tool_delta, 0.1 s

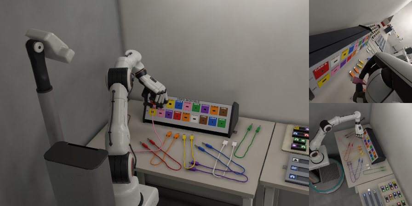R -71 1033 1748, -14 97 -19, 96 9 -25, 6, tips 25 45 155, 26 81 157, 9 64 89, -14 62 79, -31 59 72. Base. Camera 1178, -3 50 87, 100 7 0

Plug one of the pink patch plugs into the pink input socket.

R510501515495505517494t502517493i503482489m500500499r499500499l500500500 B500500500
